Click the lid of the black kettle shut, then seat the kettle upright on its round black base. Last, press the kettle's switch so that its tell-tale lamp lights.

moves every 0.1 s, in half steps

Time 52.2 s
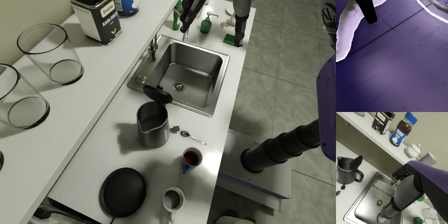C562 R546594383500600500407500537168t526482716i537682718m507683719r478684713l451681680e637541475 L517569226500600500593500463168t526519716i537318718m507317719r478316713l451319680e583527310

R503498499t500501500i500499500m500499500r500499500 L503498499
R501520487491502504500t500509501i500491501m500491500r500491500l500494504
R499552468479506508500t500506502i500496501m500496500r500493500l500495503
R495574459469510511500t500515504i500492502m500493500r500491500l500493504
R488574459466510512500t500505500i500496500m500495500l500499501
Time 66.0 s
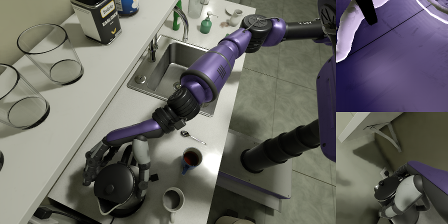C562 R467646264477549416403499526145t526496718i537668720m507668719r478668713l453665688e601609406 L517569226500600500593500463168t526519716i537318718m507317719r478316713l451319680e583527310

R508530505500504500500
R507524504501504498500
R509514501
Rt500501500
R506500499
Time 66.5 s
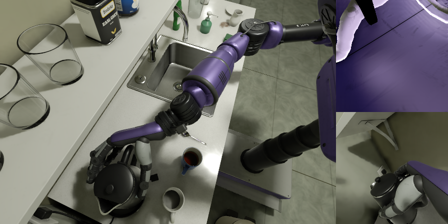C562 R467651265475549416404500529146t526496718i537668720m507668719r478668713l453665688e601614406 L517569226500600500593500463168t526519716i537318718m507317719r478316713l451319680e583527310

hold
R507500500t500508500i500493500m500492500r500492500l499491503
R513500499t500501500i500490500m500488500r500488500l499487503
R514498497i500490500m500488500r500488500l499487502
Rt500497500i500490500m500488500r500488500l499498500
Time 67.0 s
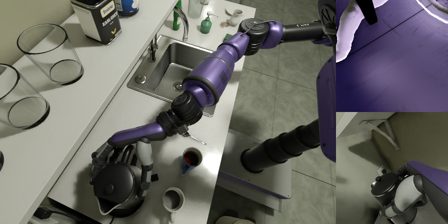C562 R468651265475549417404500529133t526498718i537658720m507657719r478657713l452651692e601614407 L517569226500600500593500463168t526519716i537318718m507317719r478316713l451319680e583527310

Ri500490500m500488500r500489500l499499499
Ri500490500m501500500r500499500
Rt500505501i500502500m500501500r500499500l500502500
Rt500514502i500501500m500500499r500499500
R508500498t501525501i499495500m500494499
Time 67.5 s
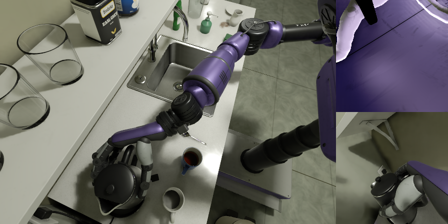C562 R468651265475549417404500528126t526500718i537652720m507653719r478652713l451653691e601613407 L517569226500600500593500463168t526519716i537318718m507317719r478316713l451319680e583527310

Rt501529501i499489500m500492499r500496500
hold
Rt500528500i500488499m500489499l500497500
Rr501495500
Ri500488500
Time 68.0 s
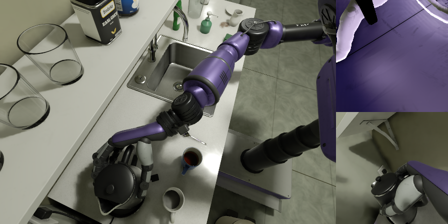C562 R469651265475549417404499528122t527503718i537650719m507652719r478653713l452651691e601613407 L517569226500600500593500463168t526519716i537318718m507317719r478316713l451319680e583527310

hold
hold
hold
hold
R506502502
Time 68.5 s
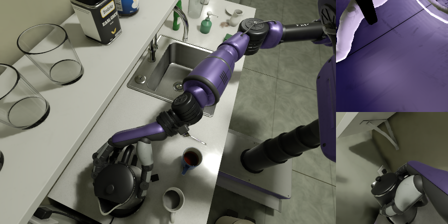C562 R469651265475549417404499528122t527503718i537650720m507652719r478653713l452651691e601613407 L517569226500600500593500463168t526519716i537318718m507317719r478316713l451319680e583527310

hold
hold
R506492502
R504484500500498500500
R502480494497498501500
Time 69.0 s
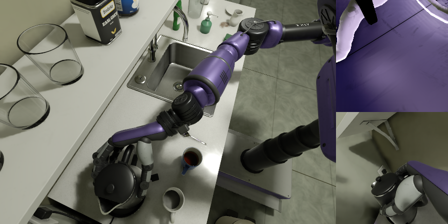C562 R469650265475549417404499528122t525503718i536650720m506652719r478653713l452651691e601613407 L517569226500600500593500463168t526519716i537318718m507317719r478316713l451319680e583527310

R499480487495500504500
R497486482494500506500
R495490482494500506500t505527501
R499492490
R506488499
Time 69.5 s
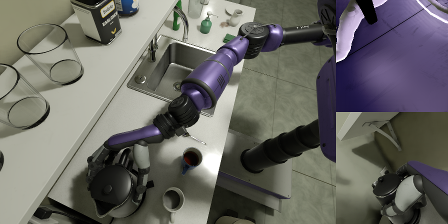C562 R466649261475546415404497527122t523503718i536650720m506653719r478652713l452651691e602615403 L517569225500600500593500463168t526519716i537318718m507317719r478316713l451319680e583527310

Rt506527501r500495500
hold
R507492500
R510488506507500500500
R512482510515500498500t507527501
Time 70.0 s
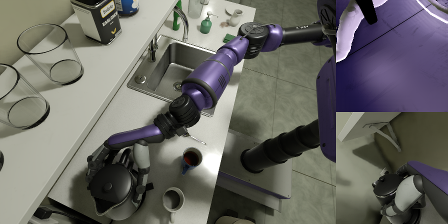C562 R466648262474546415404496528121t524504718i536650720m506652719r478650713l452651691e602615404 L517569225500600500593500463168t526519716i537318718m507317719r478316713l451319680e583527310

R514486509517500496500
R512496500512498496500
R507508493r500496500
R503512492503500499500
R504514493
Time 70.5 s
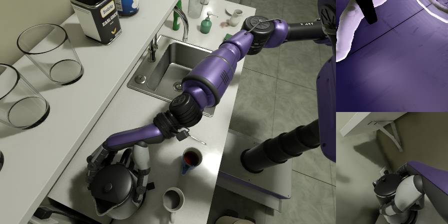C562 R466648261475553419404496527121t528504719i537650720m507652719r478648713l452651691e601608401 L517569226500600500593500463168t526519716i537318718m507317719r478316713l451319680e583527310

R506516494t500527500i500487499
R506514499e503530481
Re501526484
hold
hold
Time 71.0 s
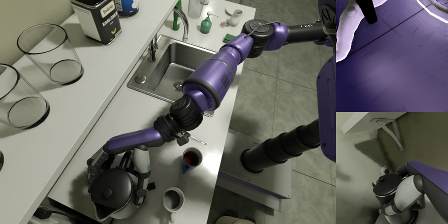C562 R467649260475554420404495527121t529504719i537650719m507651719r478648713l452651691e602610399 L517569226500600500593500463168t526519716i537318718m507317719r478316713l451319680e583527310

R505500508t497527500i499488500
R502492511496502500500
R501486513
R504482512494500501500
R510482511494498501500 L506496499
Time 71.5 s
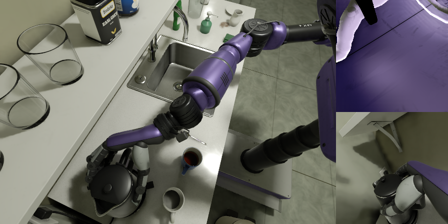C562 R466647262474552419404496528121t524504718i536650720m506652719r477649713l452651691e601610401 L517569226500600500593500463168t526519716i537318718m507317719r478316713l451319680e583527310

R513484513494498501500
R511486516t505527500m501490499
R509488520496500500500
R510490518t507527500
R511490516497498501500
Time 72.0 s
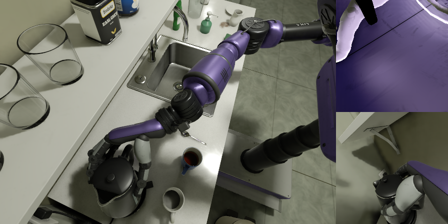C562 R467645266473549417404496529121t523504718i536650720m506652719r477648713l452651691e601612408 L517569226500600500593500463168t526519716i537318718m507317719r478316713l451319680e583527310

R511490509
R510492504
hold
hold
hold
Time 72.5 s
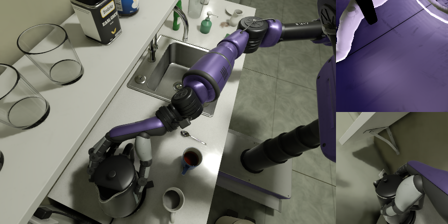C562 R467645267474548416404496528120t524504718i536650720m507652719r477648713l452651691e601613409 L517569225500600500593500463168t526519716i537318718m507317719r478316713l451319680e583527310

hold
hold
R508492503t507526501
hold
hold
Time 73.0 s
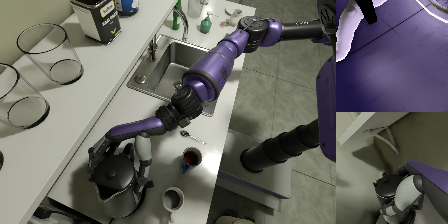C562 R467645267474548417404496528120t525504718i536650720m507652719r478648713l452651691e601613410 L517569226500600500593500463168t526519716i537318718m507317719r478316713l451319680e583527310

R509494501
hold
R509492501
R508486503
R508482505
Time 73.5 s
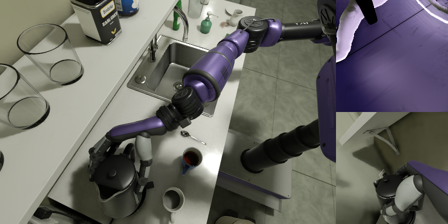C562 R467644267473548417404496528120t525504718i536650720m507652719r478647713l452651691e601613410 L517569226500600500593500463168t526519716i537318718m507317719r478316713l451319680e583527310

R510484511
R511488512
R510492514
R510494514t506528500i500486500m500488499r500497500l500499500
R510496514
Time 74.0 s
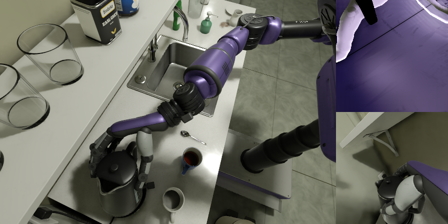C562 R468642270473548417404495528117t527507719i537647720m506651719r477647713l452650691e601612414 L517569226500600500593500463168t526519716i537318718m507317719r478316713l451319680e583527310

R510498511t504527499m501487498l500498500
hold
Rt502526499r500496499
hold
hold
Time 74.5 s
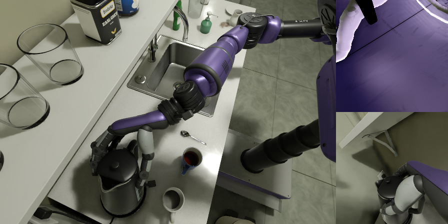C562 R469642271474548417404495528116t528506718i537647720m506651719r477646713l452648691e601612415 L517569226500600500593500463168t526519716i537318718m507317719r478316713l451319680e583527310

R500500496497502498500t501527500i500488499m501488499r501496500
R493502489494506498500
R491506485493508500500
R492506483493508500500
R492508483490508501500t499528499m501489499
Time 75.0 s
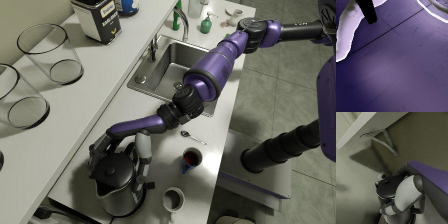C562 R466643268471546416405498532116t529506718i537646720m506650719r477646712l452648691e602615410 L517569226500600500593500463168t526519716i537318718m507317719r478316713l451319680e583527310

R491508485490506501500
R490508482491504499500
R489508484491504499500
R491508485491504499500t497529500i499490500m501491500
R494508487493502500500
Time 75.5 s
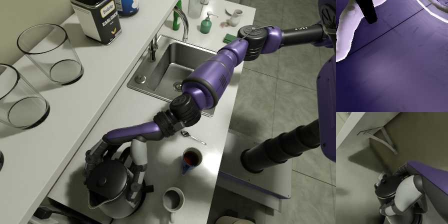C562 R463644264469541414406501534116t529505718i538646720m507649719r477648712l452648691e602619402 L517569226500600500593500463168t526519716i537318718m507317719r478316713l451319680e583527310

R497508493494494501500
R503510499497486501500
R507510507500482500500t496530500i499491499r501496500
R510508511502482501500
R510508511502488504500e498496496
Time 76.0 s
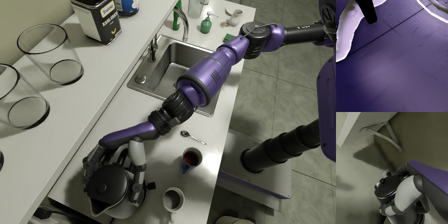C562 R464645261481540410402501521117t528504718i538645720m508648719r478648712l452648691e602613402 L518569226500600500593500463168t526519716i537318718m507317719r478316713l451319680e583527310

R512508507503494507500
R517510499502498508500
R520512494502498508500
R524512492499496509500
R524510492499496509500
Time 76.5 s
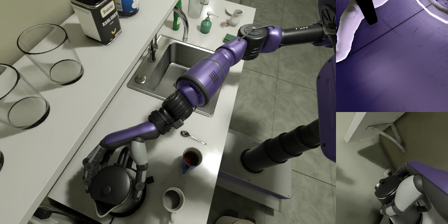C562 R465647261480542412402491518117t527505718i537647720m507650719r478649712l452648691e602618404 L517569225500600500593500463168t526519716i537318718m507317719r478316713l451319680e583527310

R521510492498498506500
R517508492498498503500t495527500i499488500m500489499r500495500
hold
hold
R510498499500500500500t493526499i500487499m501489499
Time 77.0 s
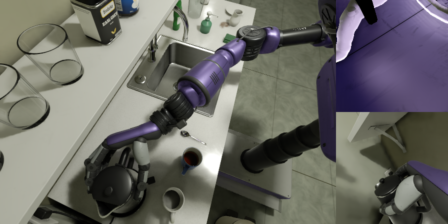C562 R467647261481542411402489516117t530507718i537648720m507650719r478649712l452648691e602620405 L517569226500600500593500463168t526519716i537318718m507317719r478316713l451319680e583527310

hold
hold
hold
hold
R510496499500500500500
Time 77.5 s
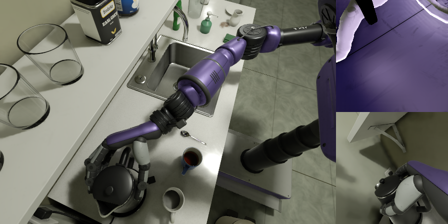C562 R467647261481543412402491516117t528506718i537647720m507650719r478649712l452648691e602619405 L517569226500600500593500463168t526519716i537318718m507317719r478316713l451319680e583527310

hold
hold
hold
Rt496527500i500490500m501490499r501495500
R508504498t498513501i500495500m500495500r500498500
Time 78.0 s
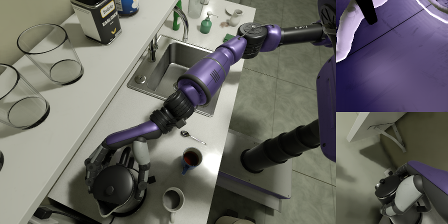C562 R467647261482543412402492516117t526505718i537647720m507650719r478650713l452648691e602617405 L517569226500600500593500463168t526519716i537318718m507317719r478316713l451319680e583527310

Rt500499500i500501500m500500501r500501500
Rt500498500i500501500m500502500r500502500l500502500
Rt499497500i500503500m500503500r500503500l500504500
Rt499497500i500503500m500504500r500504500l501502501
Rt499492500i500514500m500512500r500513500l501506499
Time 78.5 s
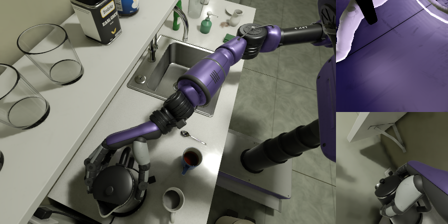C562 R467647261481543412402491516124t526501718i537650720m507653720r478653713l452652691e602618405 L517569226500600500593500463168t526519716i537318718m507317719r478316713l451319680e583527310

Rt500486500i499518500m500518500r500518500l501515495
Rt500490500i499516500r500516500l500516494
Rt501498499i500509499m500508499
Rt501504500l499505498
Ri500502500r501501500
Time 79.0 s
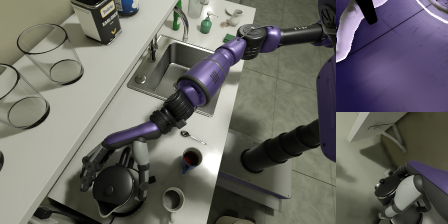C562 R467647261481543412402490516152t526492718i537670719m507671719r477672713l452669686e602619405 L517569226500600500593500463168t526519716i537318718m507317719r478316713l451319680e583527310

Rl500501500
Rl500501500
Rl500502499
hold
hold
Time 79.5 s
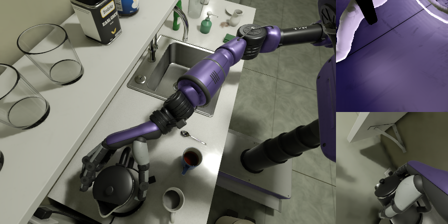C562 R467647261481542411402490516152t527493718i537671720m507671719r478672713l453668686e602619405 L517569226500600500593500463168t526519716i537318718m507317719r478316713l451319680e583527310

R517490522500500504500
R519478548
R519492567504504498500
R523522564513506491500
R526556545520512491500
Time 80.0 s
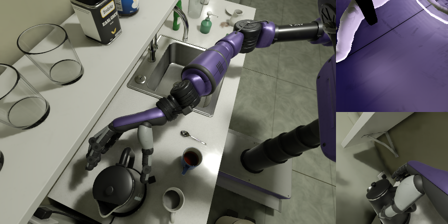C562 R469646277474548416404489524152t527493718i537671720m507671719r479672713l453667687e603622419 L517569226500600500593500463168t526519716i537318718m507317719r478316713l451319680e583527310

R526580526527516491500
R530592505527516491500
R530588493523516493500
R524574489516510494500
R513556494
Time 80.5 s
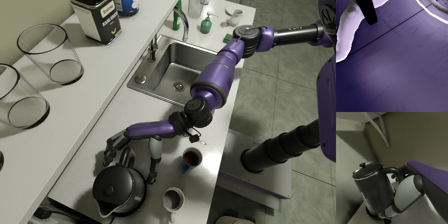C562 R474668279464562430408489537152t527493718i537671720m507671719r479672713l453667687e603627416 L517569225500600500593500463168t526519716i537318718m507317719r478316713l451319680e583527310

R504542500505498496500
R503536502
R504522500
R504512500t497500500
hold
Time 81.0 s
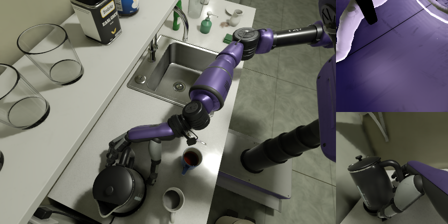C562 R474674279467564430407490536152t531493718i537671720m507671719r479672713l453667687e604629415 L517569226500600500593500463168t526519716i537318718m507317719r478316713l451319680e583527310

Rt494500499
Rt493500499
R503506499t492500499
R502510501t491500499
R502510501
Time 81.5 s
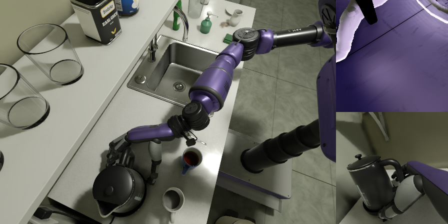C562 R474676279467564431407491536153t526492717i537671720m507671719r479672713l453667687e604629415 L517569226500600500593500463168t526519716i537318718m507317719r478316713l451319680e583527310

hold
Rt496501500
hold
Rt496501501
R506478509t496502501
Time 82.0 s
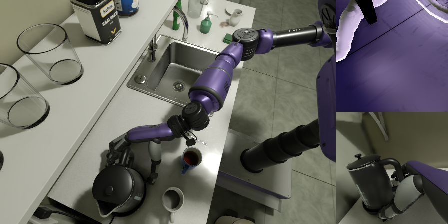C562 R474675279467564431407491536153t526492718i537671720m507671719r479672713l453667687e604630415 L517569226500600500593500463168t526519716i537318718m507317719r478316713l451319680e583527310

R509442520500500500500
R511428542t498502500
R515438562t503500500
R516454576
R515458581t503499500
